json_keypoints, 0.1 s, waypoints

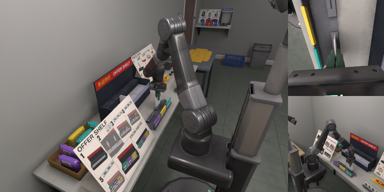R 387 -310 80, -1 0 -100, 100 -3 -1, 2. Base. Camera 4 684 784, 37 -75 -54, -91 -42 -4
{"arm": {"points": [387.8, -310.1, 200.3, 375.6, -309.5, 80.4, 397.8, -310.2, 80.2]}, "base": [0.0, 0.0, 0.000]}

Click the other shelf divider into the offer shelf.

{"arm": {"points": [395.9, -310.0, 259.7, 385.5, -306.4, 139.7, 404.5, -313.4, 139.6]}, "base": [0.8, 0.5, 0.000]}
